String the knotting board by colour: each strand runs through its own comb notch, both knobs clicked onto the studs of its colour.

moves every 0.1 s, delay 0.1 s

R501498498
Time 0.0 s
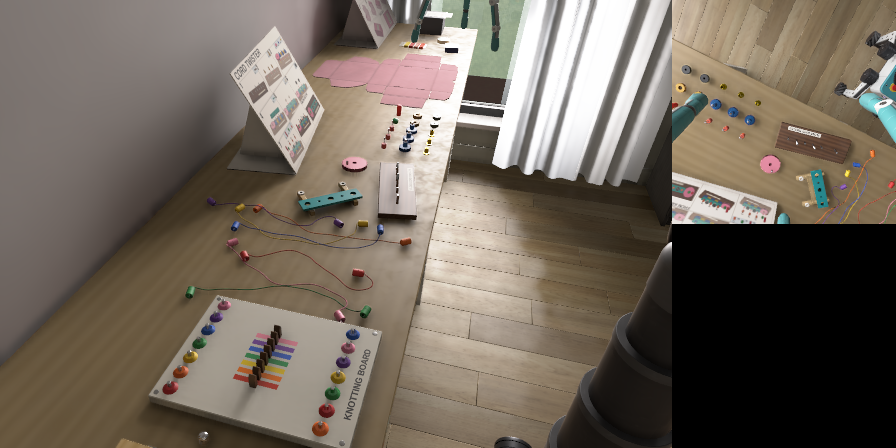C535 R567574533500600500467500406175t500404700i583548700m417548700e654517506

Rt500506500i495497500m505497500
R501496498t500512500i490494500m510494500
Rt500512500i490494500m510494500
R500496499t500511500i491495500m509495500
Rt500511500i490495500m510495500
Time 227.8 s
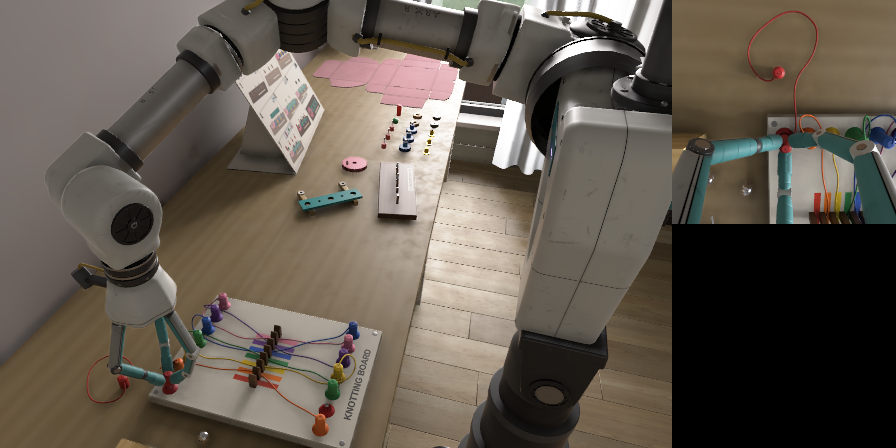C535 R443645362499600503572499570007t500492698i509506699m491506699e490534427

R502513500
R502515500501500500500
R502517500
hold
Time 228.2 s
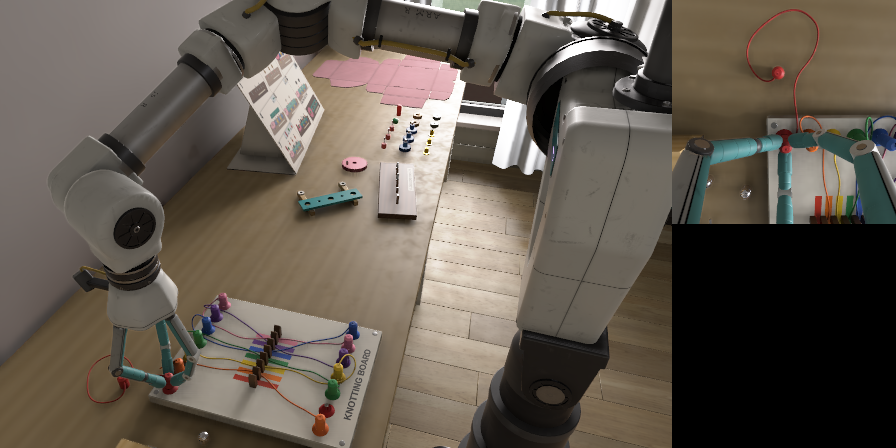C535 R442647362498600503572499570007t500492698i509506699m491506698e489535427

hold
R502509500
R501504499
R501500499
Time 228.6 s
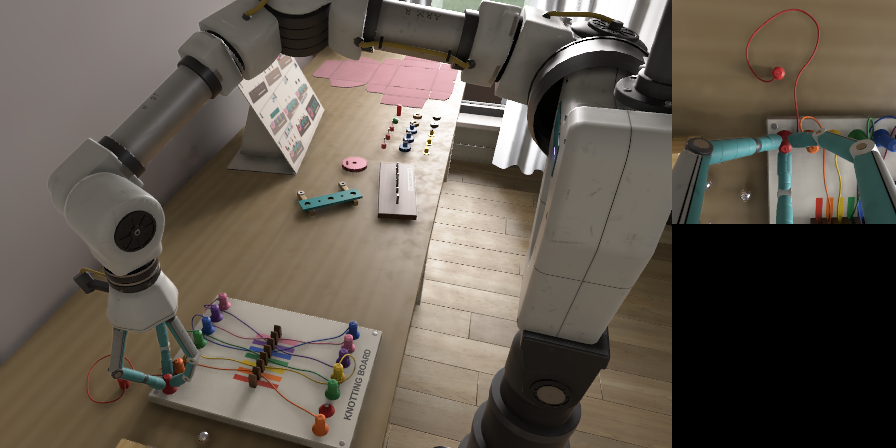C535 R442647362498600503572499570007t500491698i509506699m491506698e489536426

R501498499
R502497499
hold
hold
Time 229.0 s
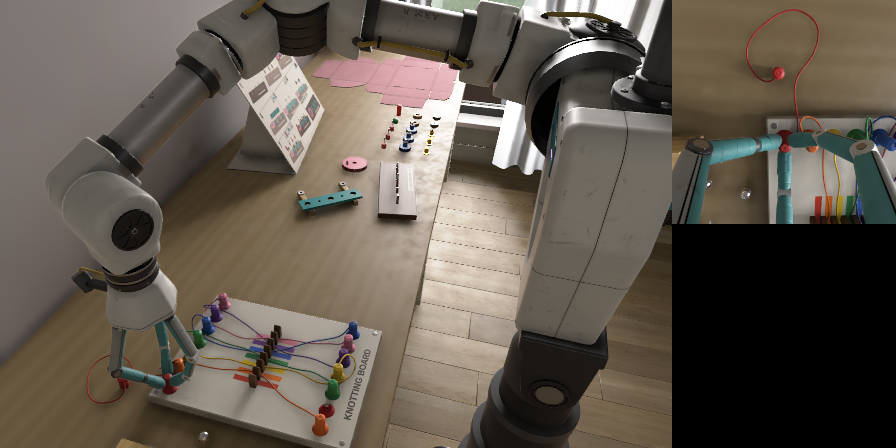C535 R442646363499600503572498570007t500491698i509506699m491506698e489536426

hold
Rt500512496i484491494m515491494
R501499499t500501500i499500500m500500501
Rt500499500i501500500m499500500
Rt500499499i501501499m499501499
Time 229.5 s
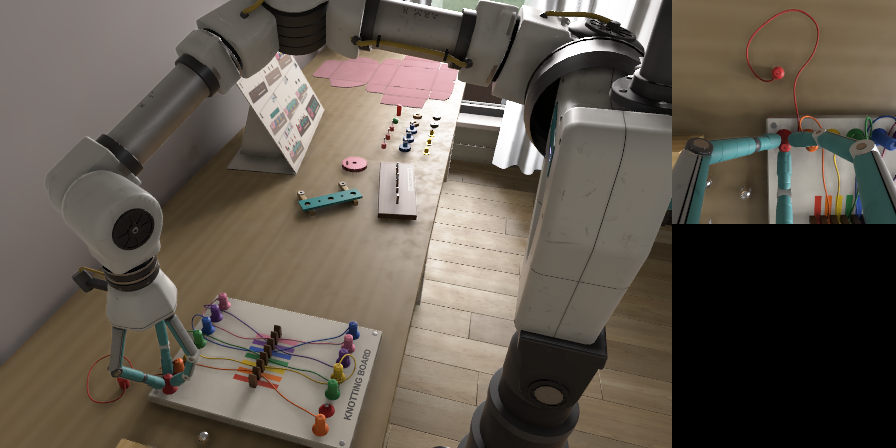C535 R443646363499600503572498570011t500489699i511506700m490506699e489535427

Rt500499499i501501499m499501499
Rt500499500i501501500m499501500
Rt500499500m499501500
hold
Rt500499500i501501500m499501500
Rt500498501i502501500m498500501
R501496499t500497501m498500501
R501492499
R498487499t500496500i503501500m497502500
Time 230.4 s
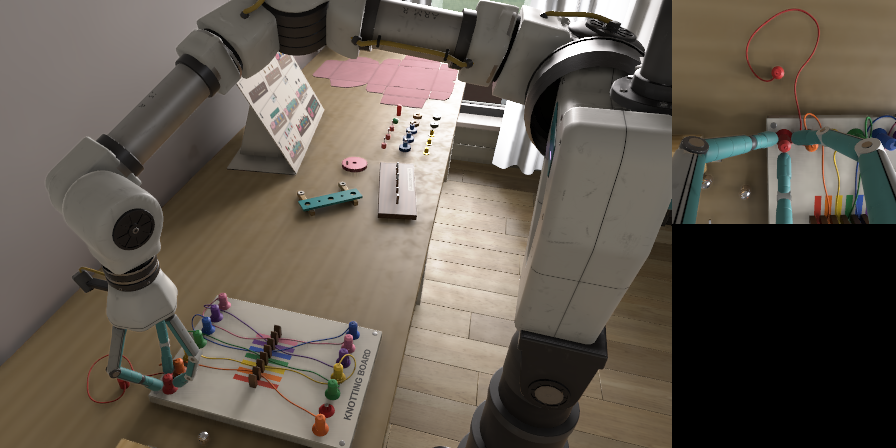C535 R443646363499600503572498570018t500485699i514508699m486508699e489535427

R494482500499500500500
R483481503
R467484507
R457493509499500499500
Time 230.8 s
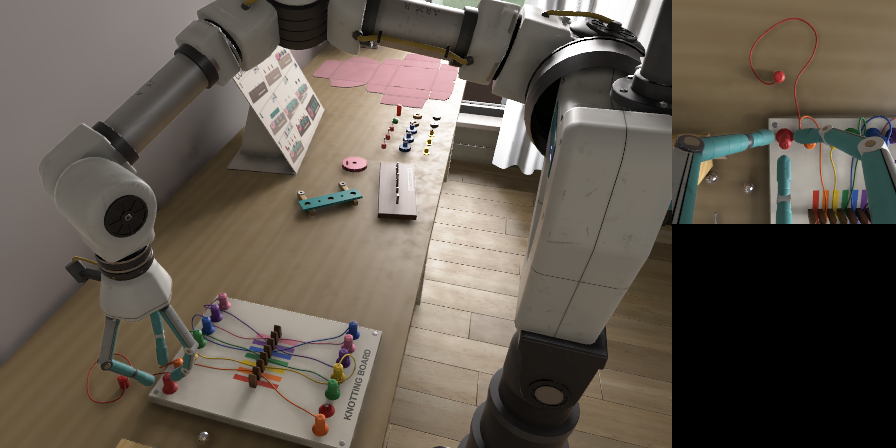C535 R441641363499600503571499570025t500481699i516509699m484509699e490533427

R454505509499500499500
R463514507
R476518504499500500500
R488516502499500501500
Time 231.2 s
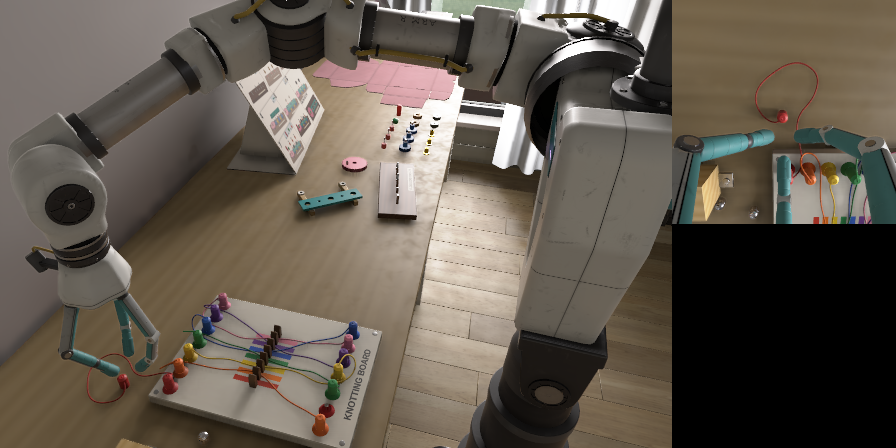C535 R427642366500600501572499570025t500481699i516509699m483510699e488540423

hold
hold
hold
R501500499500500500500
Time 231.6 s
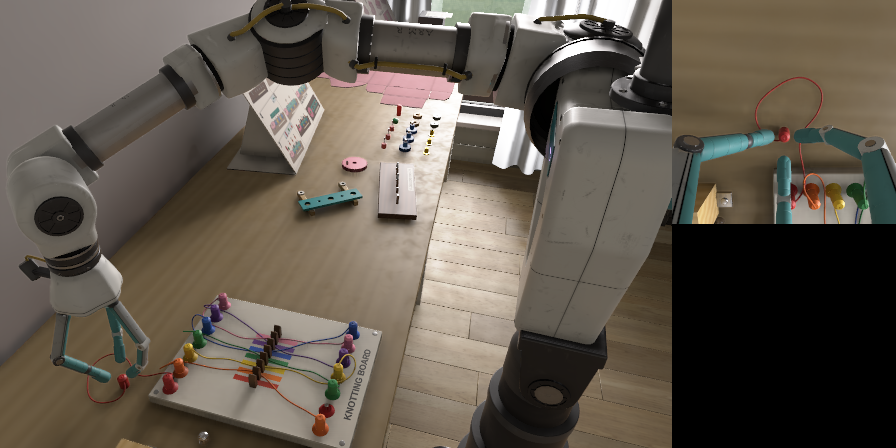C535 R424646366500600500572500570025t500481699i516509699m483510699e488544422

hold
hold
R501504499
R501509499t500502500i498499500m502499500
R501513499i496498499m504498499
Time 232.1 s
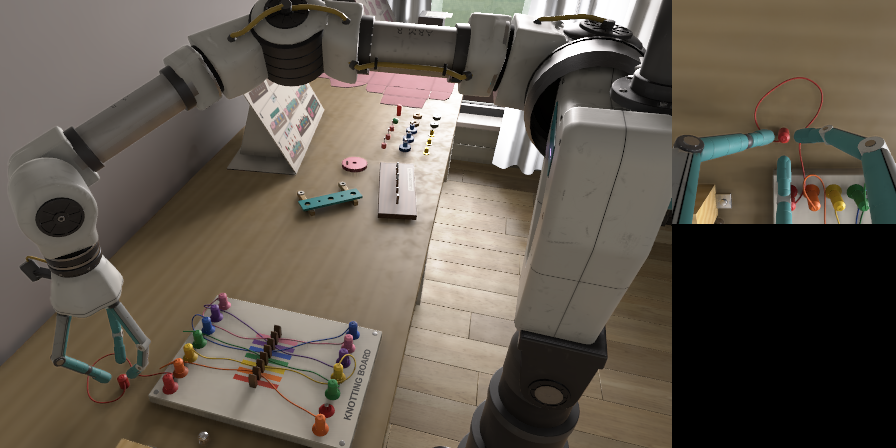C535 R424646366500600500572500570025t500481699i516509699m483510699e488544422

R500513499t500507498i490494497m511494497
R500510499t500501500i499499500m502499500
R501507499t500499501i503502501m497502501
Rm494503502
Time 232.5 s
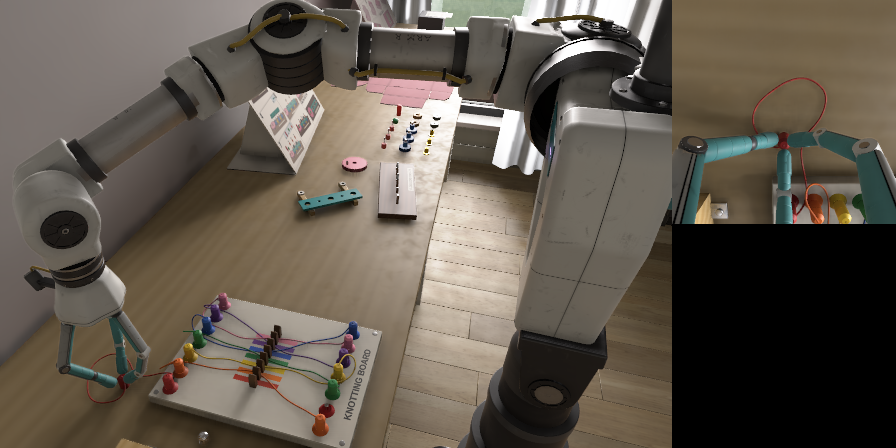C535 R424650366500600500572500570013t500485698i510506698m490506698e487547422

Ri503502501
hold
Rt500503500i499499500m502499500
Rt500505500i496498500m504498500
Rt500505500m504498500
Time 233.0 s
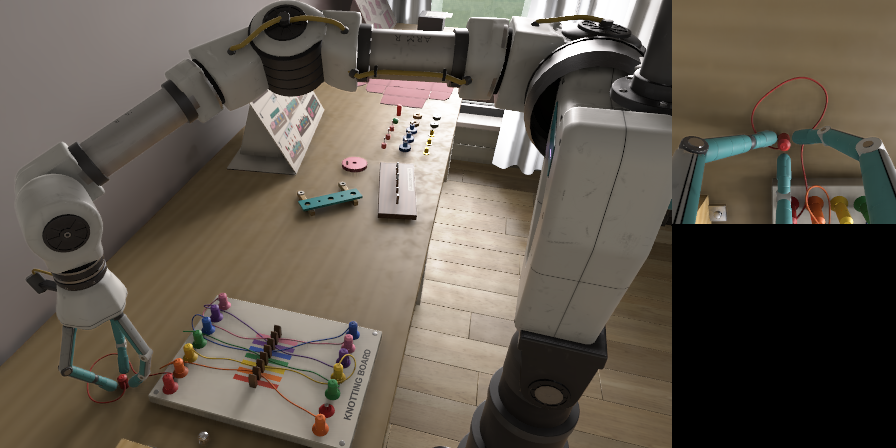C535 R424651366500600500571500570018t500485699i514508699m486508700e487548422

Rt500504500i496498500m504498500
Rt500503499i497498499m504498499
Rt500508497i489493496m511494496
Rt500514494i482489492m518489492
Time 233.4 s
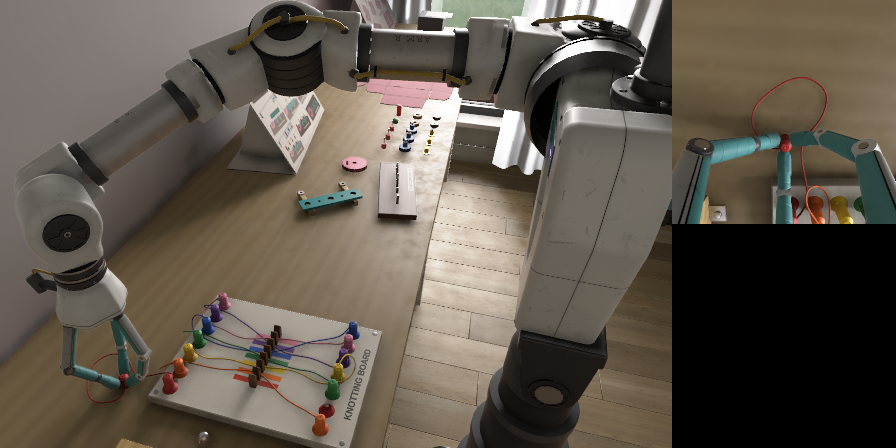C535 R424651366500600500572500570011t500489699i511507699m490506700e487548422

Rt500515494i480488491m520488491
hold
R501498499
R501496499
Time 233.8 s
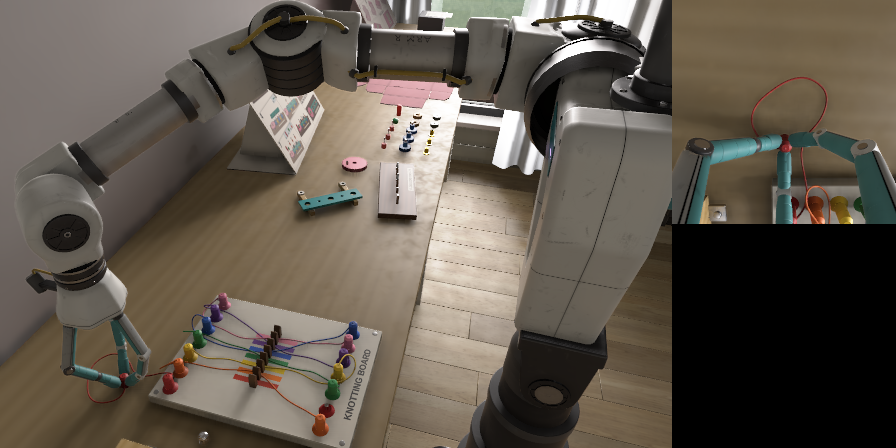C535 R424651366500600500572500570008t500491698i510506699m491505699e487548422

R502491499
R504486498
R509475497e503480506
R516467497
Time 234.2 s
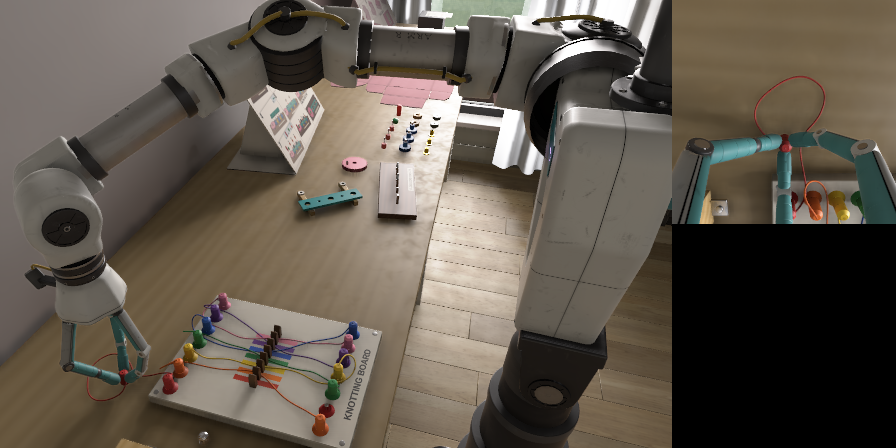C535 R425649366500600500571500570008t500491698i510506699m491505699e488546422

R530468498
R545476499
R555486500
R560493499
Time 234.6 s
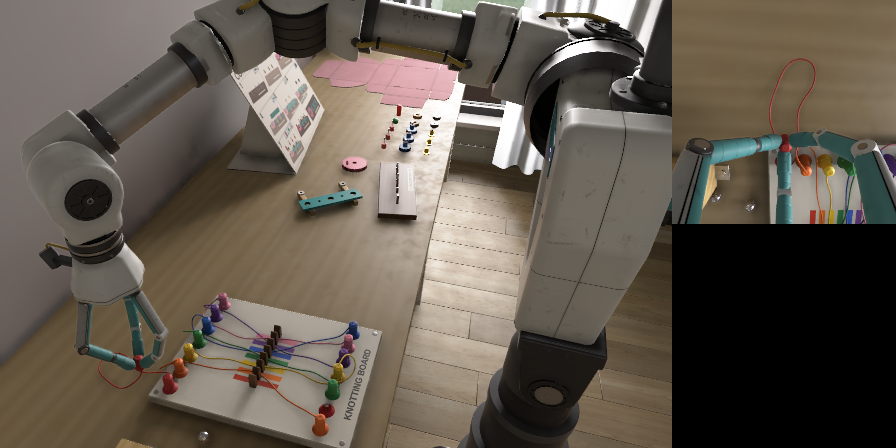C535 R434640366499600501572500570008t500491698i510506699m491505699e489536427

R563498498
R563500497e510480517
R563501497e510479514
R562501497
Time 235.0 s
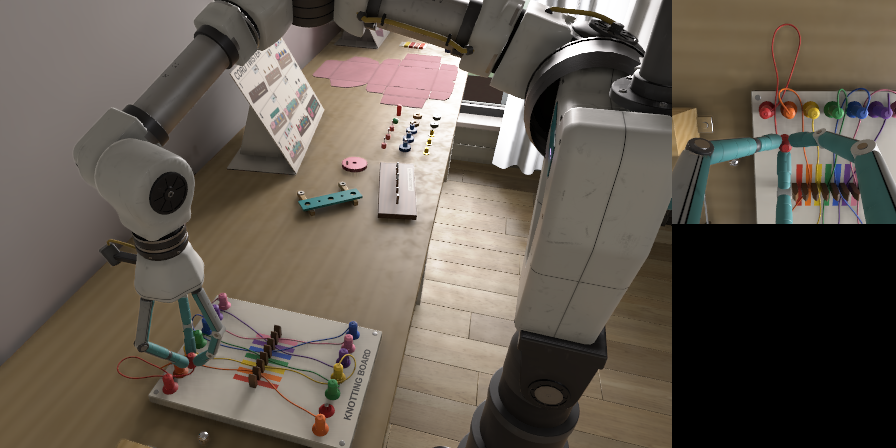C535 R454639366499600500571500570008t500491698i510506699m491505699e493528435

R559501497
R554501497
R544501497
R532501498
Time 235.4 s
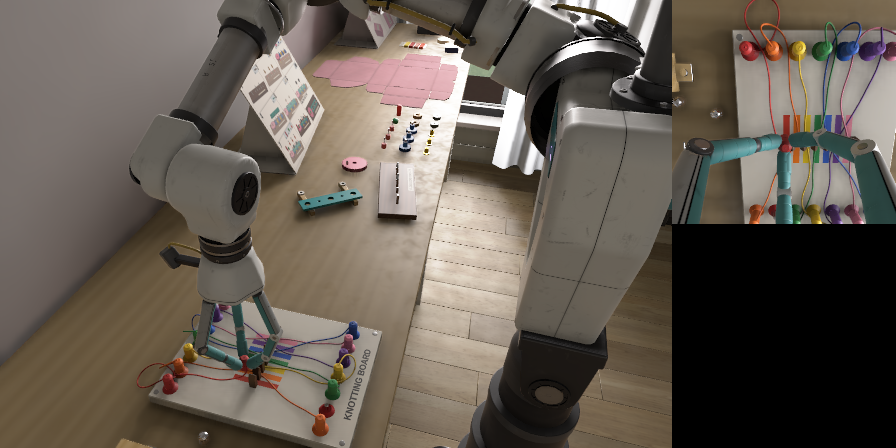C535 R472640366499600500572500570008t500491698i510506699m491505699e496522438

R520500498
hold
R504499499
hold
